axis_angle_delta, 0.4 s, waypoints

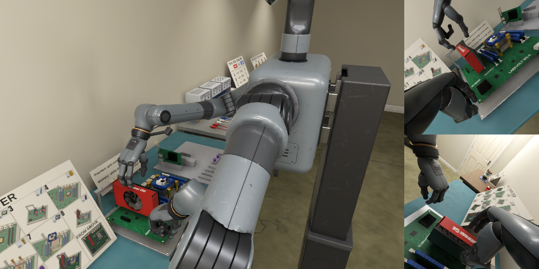R 497 101 160, 1 0 -100, 8 100 0, 52, tips 17 12 124, 27 81 125, 6 81 125, -13 40 67. L 323 198 69, 0 -1 -100, -99 14 0, 4, tips 16 -36 123, 24 -57 125, 6 -58 125, -13 -41 67. Base. Camera -33 741 702, 37 -83 -43, -91 -41 0

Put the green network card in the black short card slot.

right position: 1.9 -14.6 0.4; rotation: -0.99 0.12 -0.05 2.3; gripper: 5.3; thumb: 0.0 0.0 0.0; index: 0.0 0.1 0.0; middle: 0.0 0.0 0.0; ring: 0.0 0.0 -0.1
left position: 0.0 0.0 0.0; gripper: 0.5; thumb: 0.0 0.0 0.0; index: 0.0 0.0 0.0; middle: 0.0 -0.1 0.1; ring: 0.0 0.0 0.0
base: 0.0 0.0 0.0
